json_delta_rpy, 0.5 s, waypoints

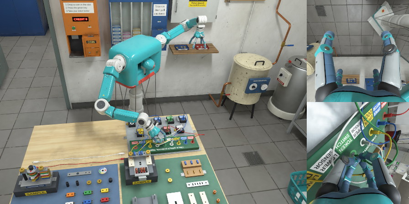R 552 -385 61, 68 21 -70, 67 -57 48, 0, tips 0 0 120, 12 0 121, 0 13 122, -6 0 122. L 327 426 424, 0 0 -100, 0 -100 0, 126, tips 0 73 123, 73 0 123, 0 -73 123, -73 0 123. Base. Camera 1132 -1393 1267, -45 66 -60, 81 59 4

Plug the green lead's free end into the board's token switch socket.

{"right": {"position": {"x": 0.2, "y": 0.5, "z": -12.9}, "rotation": {"roll": 0.0, "pitch": -0.1, "yaw": 0.0}, "thumb": {"thumb_x": 0.0, "thumb_y": 25.1, "thumb_z": -24.2}, "index": {"index_x": -37.8, "index_y": 0.0, "index_z": -39.1}, "middle": {"middle_x": 0.0, "middle_y": -39.0, "middle_z": -40.0}, "ring": {"ring_x": 39.9, "ring_y": 0.0, "ring_z": -46.9}}, "left": {"position": {"x": -0.2, "y": -0.1, "z": -0.2}}}
